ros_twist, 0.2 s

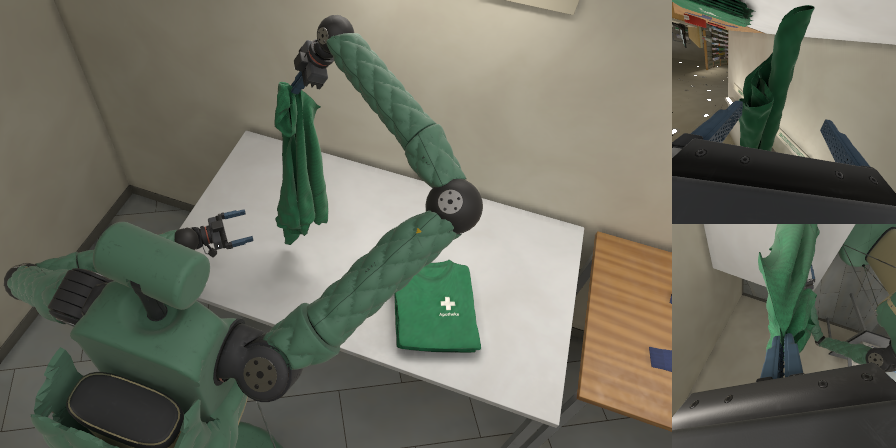R 728 -51 1636, -4 50 -87, -85 -47 -23, 4. L 650 125 1040, 61 -79 1, 79 61 0, 110. Base. Camera -357 -524 2609, 57 18 -80, 34 -94 2

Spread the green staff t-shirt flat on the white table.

right_twist: {linear: {x: 0.005, y: -0.004, z: 0.004}, angular: {x: -0.12, y: -0.36, z: 0.45}}
right_gripper: {position: 0.001}
left_twist: {linear: {x: -0.015, y: 0.014, z: 0.045}, angular: {x: -0.05, y: -0.03, z: 0.00}}
left_gripper: {position: 0.110}
cmd_vel: {linear: {x: 0.000, y: 0.000}, angular: {z: 0.00}}
